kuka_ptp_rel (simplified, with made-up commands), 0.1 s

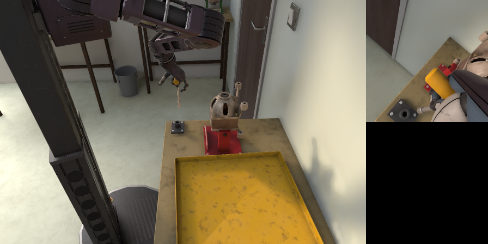R joints 69 11 -120 112 38 -76 139, 325 58 221, -28 23 -93, 90 -27 -34, 55, tips 11 -11 103, 17 34 54, 3 80 105, -8 29 51, -17 27 50. Torso joints 901. Base. Camera 53 -822 767, 26 74 -62, 93 -36 -4

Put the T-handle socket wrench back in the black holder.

PTP_REL {A1 -2.87, A2 -1.44, A3 0.34, A4 -4.22, A5 -0.57, A6 -0.04, A7 2.65}
GRIP(56.3)
